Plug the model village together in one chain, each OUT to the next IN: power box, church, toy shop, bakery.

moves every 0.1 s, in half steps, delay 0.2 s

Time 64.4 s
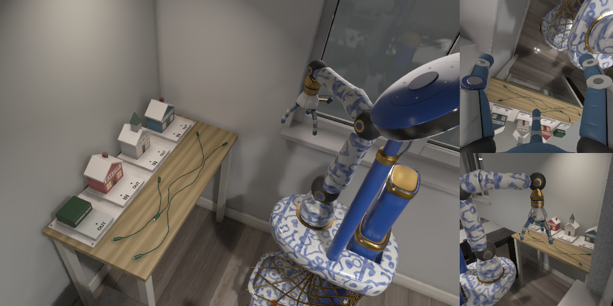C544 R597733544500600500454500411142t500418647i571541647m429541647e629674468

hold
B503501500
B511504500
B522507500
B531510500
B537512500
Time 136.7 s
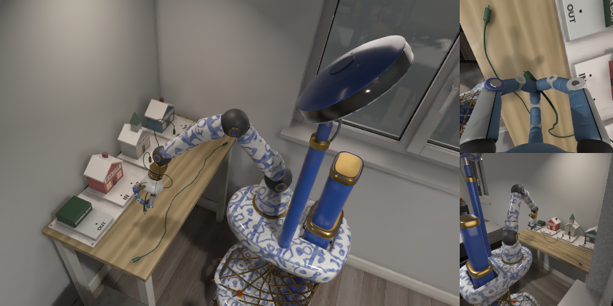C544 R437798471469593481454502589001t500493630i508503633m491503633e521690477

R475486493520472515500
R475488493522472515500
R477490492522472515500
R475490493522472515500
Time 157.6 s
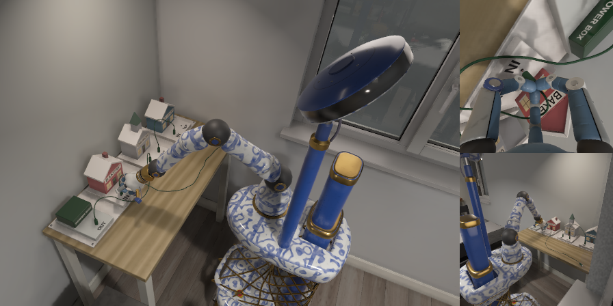C544 R408808496431571510430430512001t500491631i508502633m491502633e506704481

R498508501
R500508500
R500506500
Rt500507495
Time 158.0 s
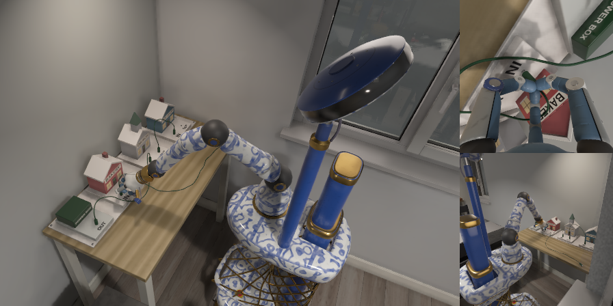C544 R407810497430571510430430512001t500492631i508502633m491502633e505705481

hold
hold
R502512499t500511492i479490481m520491482
R502518499i478490480m521490481
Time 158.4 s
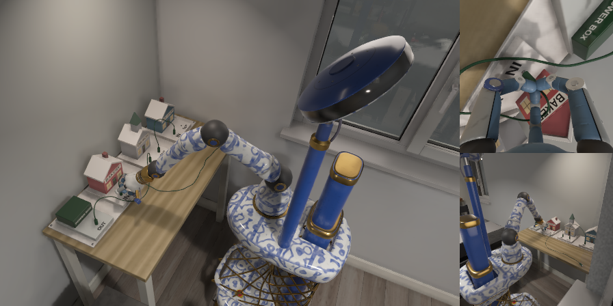C544 R407810497430571510430430512001t500492631i508502633m491503633e505705482

R502522499t500512491m522490480
R502526499i477489479
R502528499
R501524497
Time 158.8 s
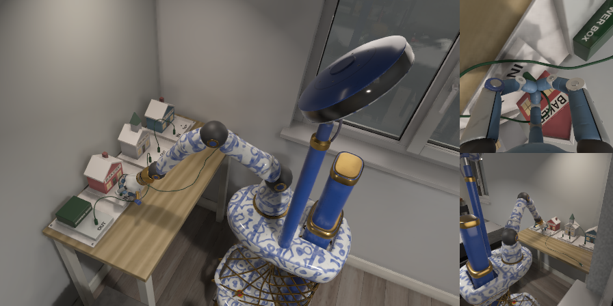C544 R407812497430570511431429512000t500494630i508504634m491504633e504707481

hold
R502520495
R502512495
R502504495
R500502496
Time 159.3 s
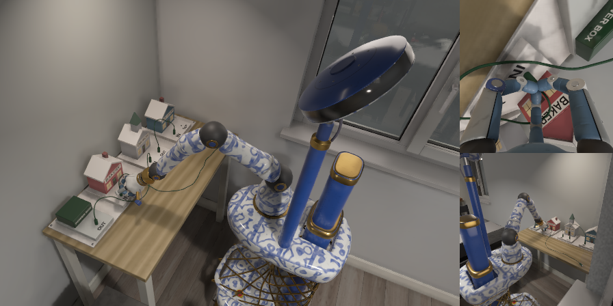C544 R407812497430570511431429512000t500494630i507504634m491505634e504707481

hold
hold
R503502497t500508493i480489481m520490482
R503500497499500498500t500499499i492496491m509496491
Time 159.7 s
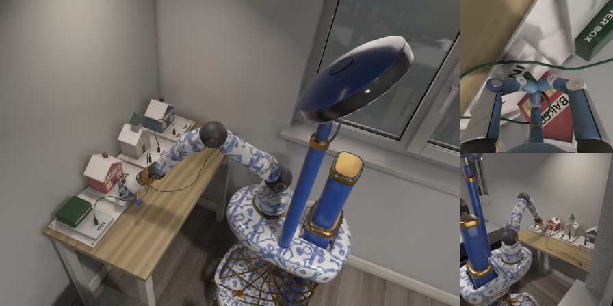C544 R407812497430571511430430512000t500494630i507504634m491504634e504707481

R503498497t500488501i507504497m494504497
R507496495t500484503i512508499m489508499
R513488494i514509500m488509500
R521480498t500493501i509506501m492506501
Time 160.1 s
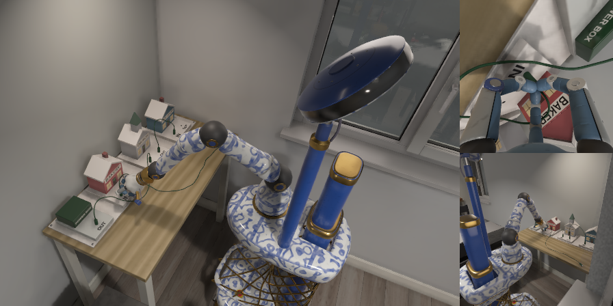C544 R407812497431572510429430512007t500487631i509505631m489505631e504706481

R532472504t500498500i503502501m497502501
R548466510501498497500
R564464527504494489500
R577464543506490480500
